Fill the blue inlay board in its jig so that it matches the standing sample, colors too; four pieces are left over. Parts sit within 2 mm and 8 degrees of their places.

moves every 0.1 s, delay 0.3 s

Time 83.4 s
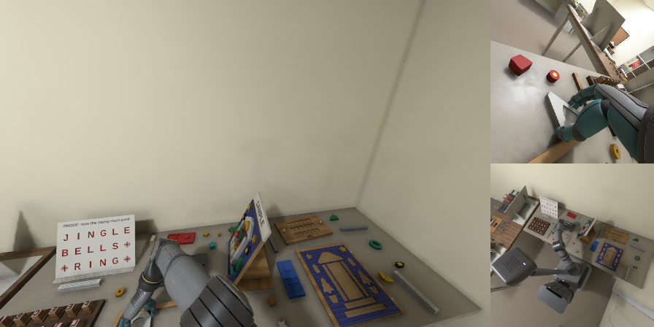C523 R425651316500600500432500427043t513512605i520566605m505569606e490575285

Rt501500500i500501500
R502499498
R502499493
R503499489
R503499487
R503499489
R502499493t499501500i500499500
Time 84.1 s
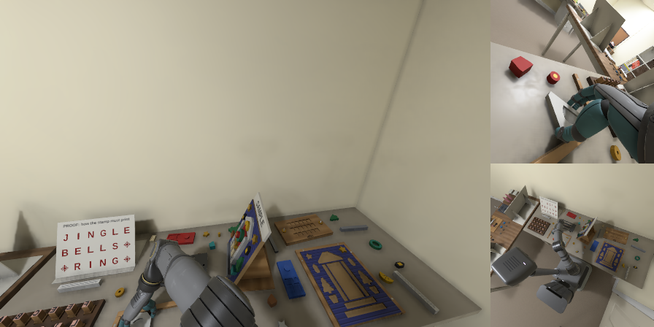C523 R425651314500600500432500427043t513511605i520567605m505568606e491573284

hold
hold
Rt500501500
hold
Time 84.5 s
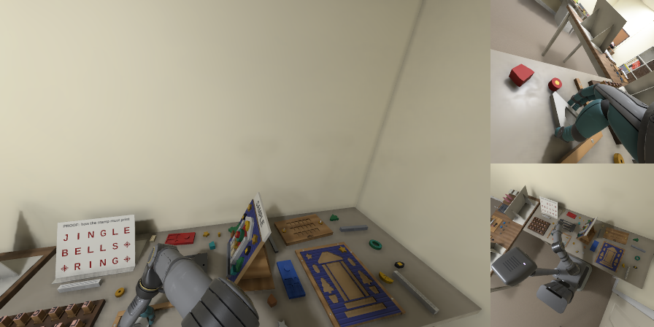C523 R426651311500600500432500427043t513511605i520567605m505567606e492572282

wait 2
Rt500501500
Rt500499500i500501500m500501500
Rt500498500i500502500m500502500
Rt500497500i500503500m500503500
Rt500496500i500504500m500504500
Rt500492500i500509500m500508500
Rt500491500i500509500m500509500
hold
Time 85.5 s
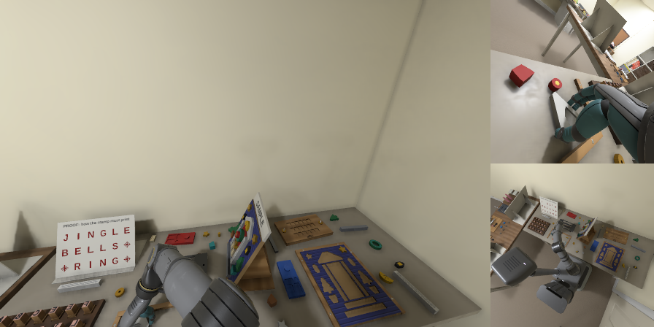C523 R426651311500600500432500427047t513509605i520569605m505569606e492572282

hold
hold
hold
R501498500
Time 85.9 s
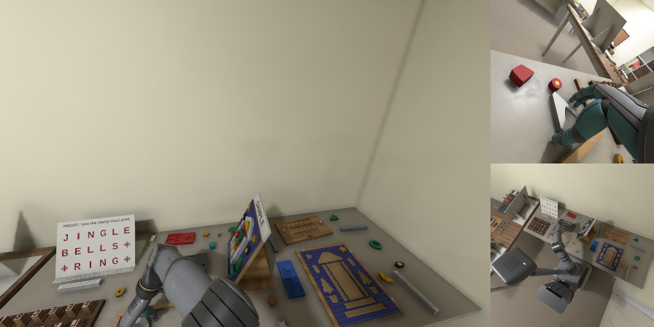C523 R426651311500600500432500427063t512501605i520577605m506578606e492572282

R501490500
R501480500e503495495
R501473501
R501473501
R500481500
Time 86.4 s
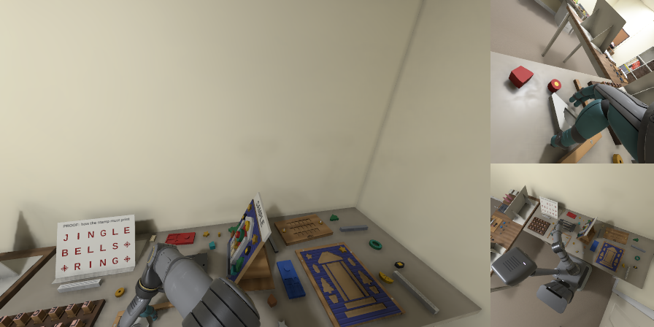C523 R426649311500600500432500427066t512500605i520578605m506579606e493571282

R501490500
hold
hold
hold
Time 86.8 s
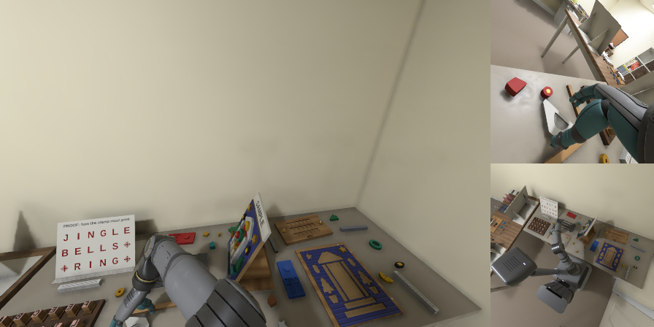C523 R426642311500600500432500427066t512500605i520578605m506579606e494569281

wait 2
R496491505500498500500
R491486509500497500500t500502500i500497500m500498500
R490493511500497500500t500504500i500495500m500495500
R493507508500497500500i500495500
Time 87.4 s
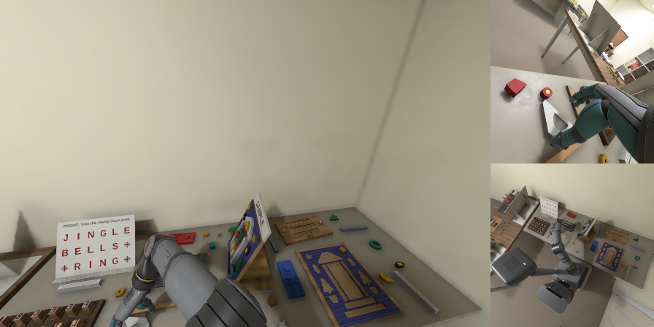C523 R426641311500600500432500427066t512500605i520578605m506579606e495569281

R497512505t500504500i500496500m500495500
Rt500501500i500499500m500500499
R500502501t500508500i500496500m500496499
Rt500501500i500499500m500499500
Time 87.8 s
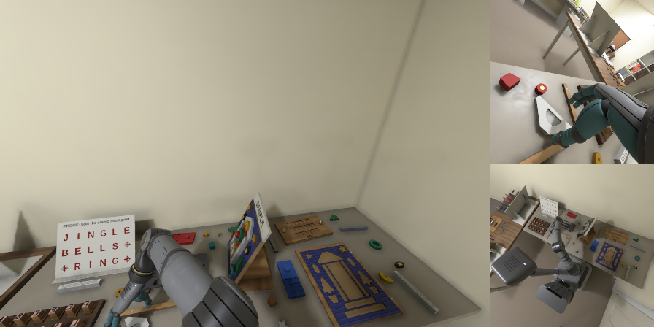C523 R423640314500600500435500424058t513503605i520573605m505574606e492572283

Rt500504500i500497500m500497500
R501501500t500499500i500501500m500501501
R504507498
R506514495i500502500m500501500
R506519495
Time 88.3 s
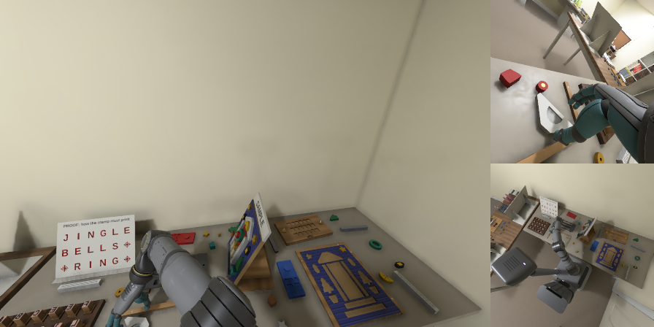C523 R422641314500600500435500424051t513508605i520570605m505571605e491573284

R504520497
R502518499
R501514501t500502500i500497500m500497500
R501508501t500504500i500495500m500495500
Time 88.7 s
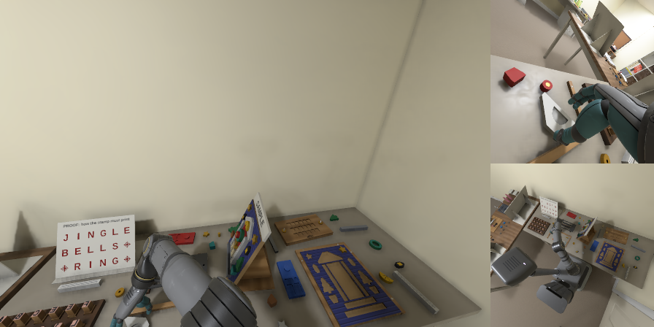C523 R424645313500600500435500424052t513507605i520572605m505572605e491573283

R501504501m500495500
Rt500504500i500495500m500495500
Rt500504500i500495500m500495500
Rt500504500
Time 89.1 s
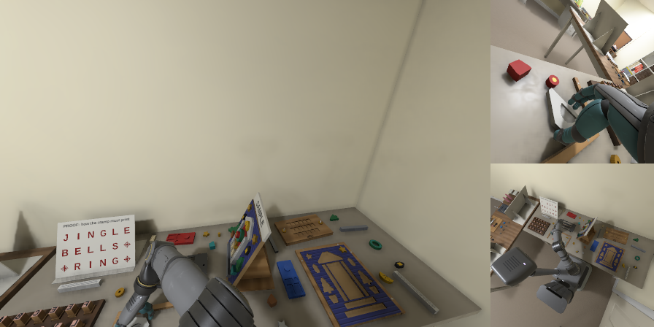C523 R424651313500600500435500424047t513509605i520569605m505569605e490574284

Rt500503500i500499500m500499500
Rt501510499i500496500m500496499
Rt501518497i499493499m500493498
Rt501519496i499491498m500492497
R501498500t501520496i499489498m500489497
R501486500t501519496e501497495
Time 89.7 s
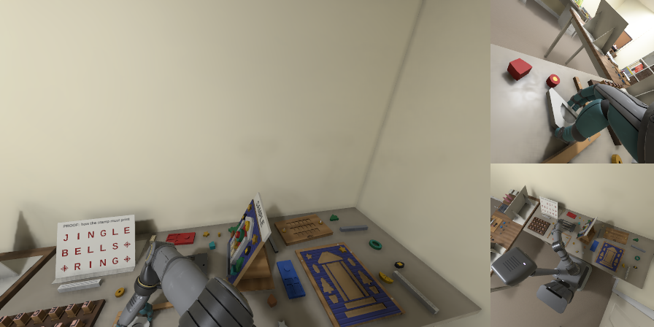C523 R424651313500600500435500424041t513511605i520565606m505565605e490574284

R502473500t501518496m499490498
R508466500t501517497i499491499m499491498
R518467500t501517497
R534471500500499500500t501516498i499492499m500492499
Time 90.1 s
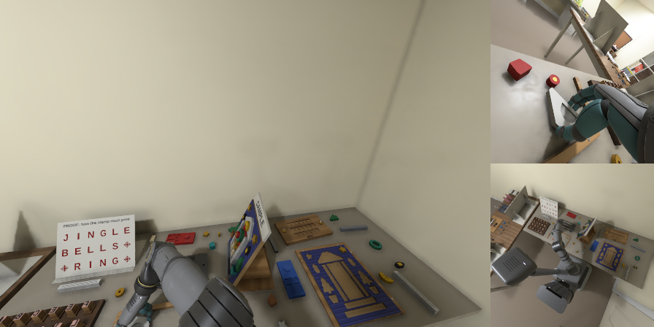C523 R424650313500600500435500424039t513513605i520564605m506564605e491574284

R548471500499497500500t501515498
R562469499499496500500m500493499
R572466499499496500500t501514498i500493499
R578465497500496499500t501512498i500494499m500494498
